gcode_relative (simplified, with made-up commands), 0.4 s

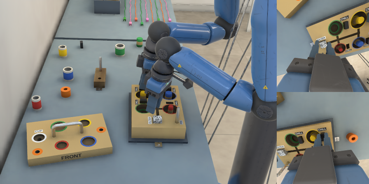R 329 -98 77, 19 0 -98, 0 -100 0, 12. L 302 88 113, 12 -8 -99, -50 -86 0, 28. Base. Camera 398 1070 827, -4 -83 -56, -100 2 4

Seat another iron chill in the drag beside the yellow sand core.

T1 G91 G1 X0.2 Y-0.2 Z-7.3 A0.0 B0.0 C0.0 S27.1
